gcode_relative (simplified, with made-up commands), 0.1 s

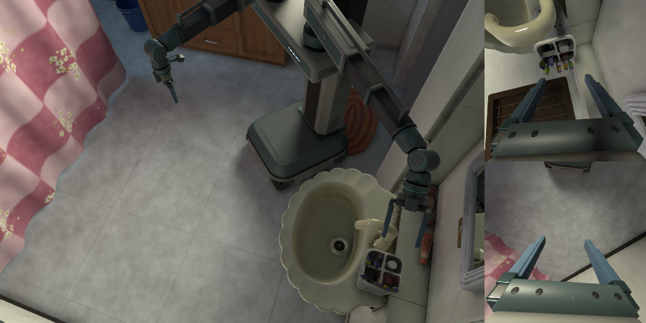R 656 16 1023, 0 0 -100, 0 100 0, 80. L 252 956 1104, 51 55 -66, -65 75 13, 80. Camera 730 1075 2167, -15 -47 -87, -90 43 -8

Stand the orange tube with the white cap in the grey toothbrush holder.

M2
